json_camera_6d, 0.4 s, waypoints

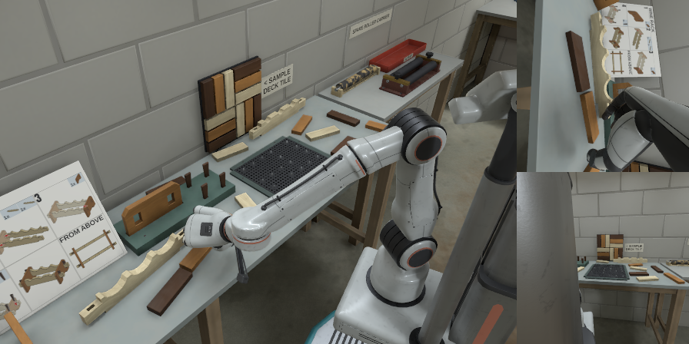R -133 194 1197, 7 21 97, -99 -7 8, 49, tips 21 18 176, 21 115 178, 9 62 106, -14 57 94, -31 55 85. Base. Camera 1787, -1 -79 -61
{"arm": {"position": [-0.133, 0.194, 1.197], "rotation": [-0.084, 0.974, -0.208, -0.994, -0.068, 0.083], "gripper": 0.049, "thumb": [0.021, 0.018, 0.176], "index": [0.021, 0.115, 0.178], "middle": [0.009, 0.062, 0.106], "ring": [-0.014, 0.057, 0.094], "little": [-0.031, 0.055, 0.085]}, "base": [0.000, 0.000, 0.000]}

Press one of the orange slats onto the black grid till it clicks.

{"arm": {"position": [-0.137, 0.196, 1.201], "rotation": [-0.089, 0.972, -0.217, -0.994, -0.071, 0.087], "gripper": 0.049, "thumb": [0.021, 0.018, 0.176], "index": [0.021, 0.115, 0.178], "middle": [0.009, 0.062, 0.106], "ring": [-0.014, 0.057, 0.094], "little": [-0.030, 0.055, 0.084]}, "base": [0.000, 0.000, 0.000]}
